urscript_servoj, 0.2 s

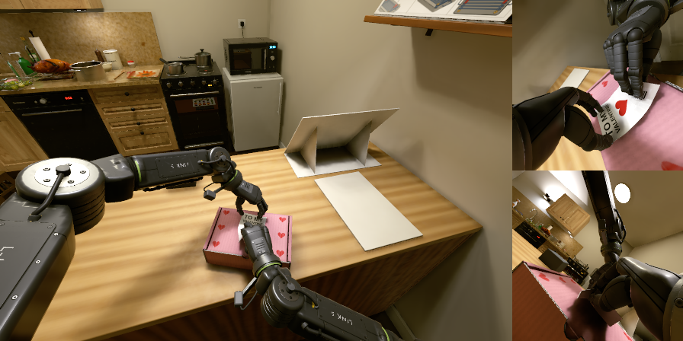R joints 15 27 -60 123 -45 -54 68, 468 2 947, 71 22 -67, 65 18 74, 0, tips 12 33 104, 16 40 104, 5 40 103, -8 36 47, -18 35 43. L joints 91 16 -112 67 -43 53 108, 543 -17 939, 0 0 -100, 22 98 0, 40, tips 13 -13 104, 20 -65 105, 5 -65 105, -8 -34 56, -18 -32 50. Torso joints 756. Base. Head -4 39. Camera 139 -6 1437, 77 -5 -63, -7 -100 0
servoj([0.2648, 0.4660, -1.0397, 2.1382, -0.7811, -0.9454, 1.1847]) # right
rq_move(255) # right
set_thumb([0.012, 0.033, 0.104]) # right
set_index([0.016, 0.040, 0.104]) # right
set_middle([0.005, 0.040, 0.103]) # right
set_ring([-0.008, 0.036, 0.047]) # right
set_little([-0.018, 0.035, 0.043]) # right
servoj([1.5896, 0.2711, -1.9575, 1.1678, -0.7476, 0.9186, 1.8913]) # left
rq_move(129) # left
set_thumb([0.013, -0.013, 0.104]) # left
set_index([0.020, -0.065, 0.105]) # left
set_middle([0.005, -0.065, 0.105]) # left
set_ring([-0.008, -0.034, 0.056]) # left
set_little([-0.018, -0.032, 0.050]) # left
set_torso([0.756])
set_base([0.000, 0.000, 0.0000])
set_head([-0.0668, 0.6805])

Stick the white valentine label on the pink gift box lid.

set_thumb([0.016, 0.041, 0.101]) # right
set_index([0.016, 0.032, 0.100]) # right
set_middle([0.004, 0.037, 0.102]) # right
servoj([1.5624, 0.2488, -1.9619, 1.1534, -0.7547, 0.8925, 1.8876]) # left
rq_move(128) # left
set_ring([-0.008, -0.033, 0.056]) # left
set_little([-0.017, -0.032, 0.049]) # left
